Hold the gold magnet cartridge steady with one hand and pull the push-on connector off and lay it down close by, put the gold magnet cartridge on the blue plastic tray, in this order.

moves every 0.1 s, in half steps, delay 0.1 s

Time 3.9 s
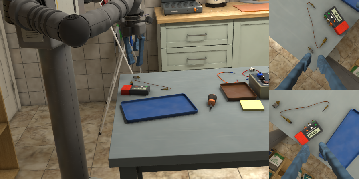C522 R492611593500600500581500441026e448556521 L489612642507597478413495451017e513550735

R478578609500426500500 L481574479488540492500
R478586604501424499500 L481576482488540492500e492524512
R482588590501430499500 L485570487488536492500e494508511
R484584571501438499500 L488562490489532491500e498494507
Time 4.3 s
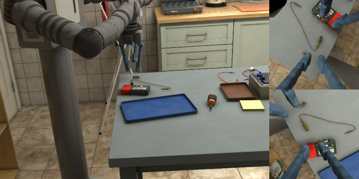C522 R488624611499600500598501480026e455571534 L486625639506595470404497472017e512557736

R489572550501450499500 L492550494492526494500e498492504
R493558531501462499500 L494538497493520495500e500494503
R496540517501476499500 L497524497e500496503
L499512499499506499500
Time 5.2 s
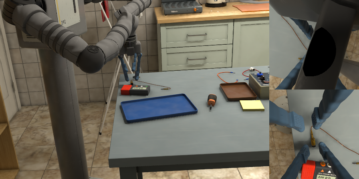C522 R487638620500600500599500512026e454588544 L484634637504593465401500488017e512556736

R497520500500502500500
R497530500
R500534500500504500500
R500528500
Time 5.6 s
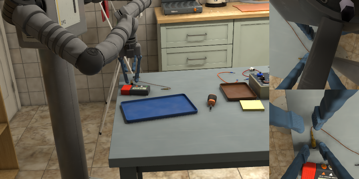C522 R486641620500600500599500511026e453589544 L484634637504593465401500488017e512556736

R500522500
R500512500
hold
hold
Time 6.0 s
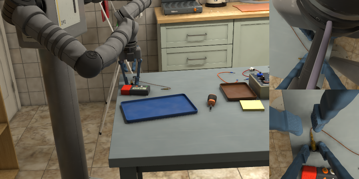C522 R486644620500600500600500510026e451592545 L484634637504593465401500488017e512556736

R500504500500500500490
R500504500500500500490
R500504500500500500490
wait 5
R500502500500500500484
hold
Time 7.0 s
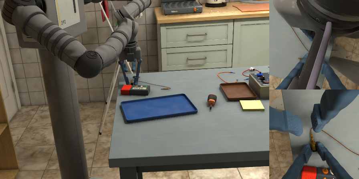C522 R486644620500600500600500510012e451592545 L484634637504593465401500488017e512556736

hold
hold
R500500500503500500500 L500500497
R501498501514500501500 L501498489
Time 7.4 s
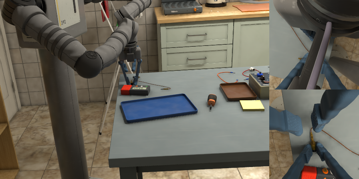C522 R486644620500600500600500510011e451592545 L484634637504593465401500488017e512556736

R501494501528500504500e451540477 L501498477500502500500e512488475
R499492501539500505500 L504498463e519476456
R500490500545500505500 L505498455500504500500e524468443
R500490500547500503500 L505496455e522468442
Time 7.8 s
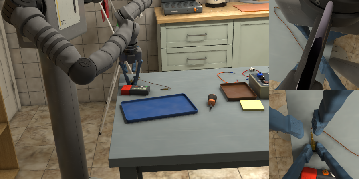C522 R486644620498599516600501510011e446597542 L485634633504593464401500489017e514555733

R501492499544500503500 L505496461e518472451
R501494499532500503500 L502498476e510482469
hold
hold
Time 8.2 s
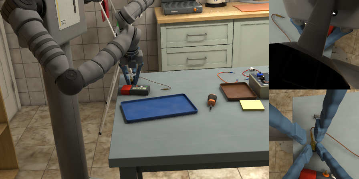C522 R486642620496593537599501510011e434605538 L485633628504593465400500490017e517550724

hold
hold
L500508497
L502516496
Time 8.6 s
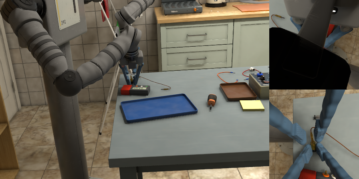C522 R486642620496592539599500510011e433606537 L485633627504593464400500490017e517550724

L502524493
L502526493
L502522493
L500516494
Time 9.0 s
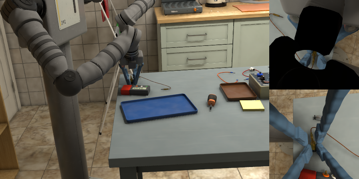C522 R486642620496592539599500510011e433606537 L486637626504593465400500490017e517552722

hold
hold
hold
L500500500500500500483
hold
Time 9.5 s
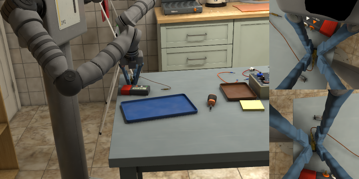C522 R486642620496592539599500510011e433606537 L486638626504593465400500490017e517553721

hold
hold
L500500500
hold
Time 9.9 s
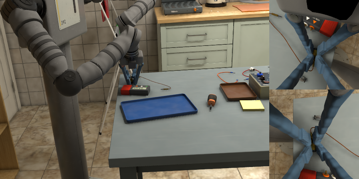C522 R486642620496592539599500510011e433606537 L486638626504593465400500490004e517553721

hold
L500498506
L500496508
R500500500 L498494513
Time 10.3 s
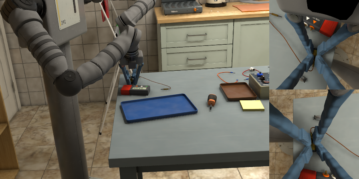C522 R486642620496592539599500510011e433606537 L486638626504593464400500490004e517553722

L499494517500500500500
L499492520
L499492523
L498492524
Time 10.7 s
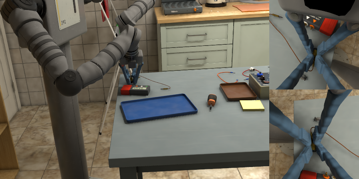C522 R486642621495592540599500510011e434606538 L486638627504593463400500491004e517553724

L498492521
hold
hold
hold
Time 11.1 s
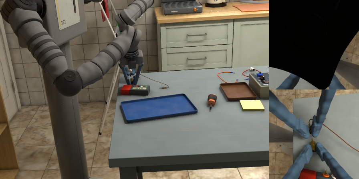C522 R486642620496592539599501510011e433606537 L485636631504593464400500490004e516552727

hold
hold
hold
hold
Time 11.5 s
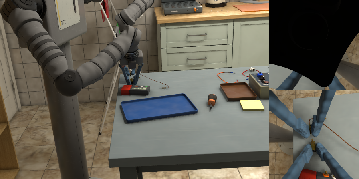C522 R486642620496592539599501510011e433606537 L485636631504593464400500490004e516552727

R500496492 L500510494494500500500
R502490485 L502520490492500500500
R502484479 L501530486487500498500
R502480479 L501532483486500499500
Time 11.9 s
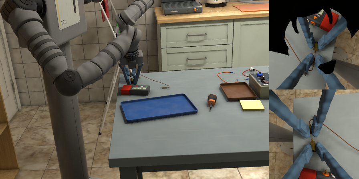C522 R486642619496592539599500510011e433605537 L485638630504593462400500490004e516553727

R502480485 L501528486487500498500
R501482489 L501522489489500499511
hold
hold
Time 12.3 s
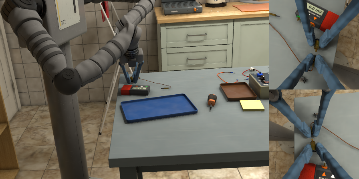C522 R487638616496592539599500510011e433603534 L485642627504590456400500490004e514559729

hold
hold
hold
hold
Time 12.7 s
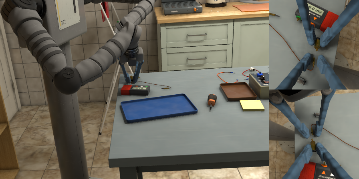C522 R487638616496592539599500510011e433602534 L486643627504589455400500490017e514560730

hold
hold
R503484492 L501484507503500500500
R506470483 L502464517504500499500
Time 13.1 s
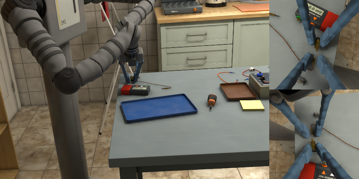C522 R487638616496592539599501510011e433602534 L486643627504589455400500490017e514560730

R513454464499500499500 L509436530507500499500
R519450444496500498500 L516416545510500502500
R528452418489500499500 L532410555513500502500
R534458398483500499500e505440458 L543414561513500502500
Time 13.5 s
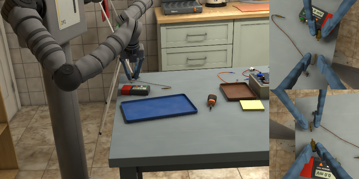C522 R488632611496592538600500510011e435597530 L487635631505590457400500490017e514553734

R538468384477500499500e502444460 L544430554510500502500
R539478377477500499500 L539450546507500502500e472446547
R541490376476500498500 L527470530
R542500374476500498500 L515486513504500502500
